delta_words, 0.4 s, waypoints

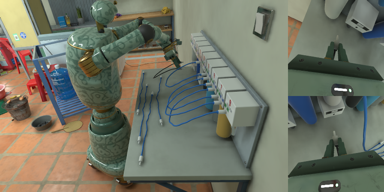R 173 507 1117, 42 82 -38, -21 -32 -92, 14. L 207 556 1331, 50 86 -10, 11 -18 -98, 14. Base. Camera 664, -6 53 85, 99 11 0

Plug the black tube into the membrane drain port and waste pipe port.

R right 50 down 23 away 9 tipnear 2 ccw 10 close 14 L right 27 up 3 near 9 tipnear 2 cw 10 close 14 B500500500
